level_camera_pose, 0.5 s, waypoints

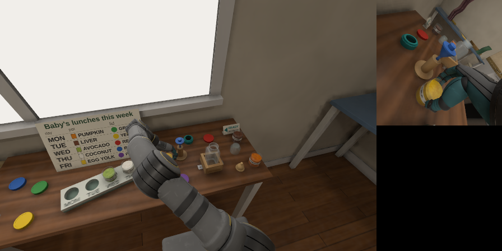R -97 648 472, 0 100 -1, 100 0 -7, 48, tips 13 8 105, 20 68 105, 6 68 105. Base. Camera 698, 0 69 73, 100 0 0
R476662368500600499600500493048t500500500i500500500m500500500 B500500500

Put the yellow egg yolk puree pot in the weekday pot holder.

R476662368500600499600500493030t501523496i499487498m500489497
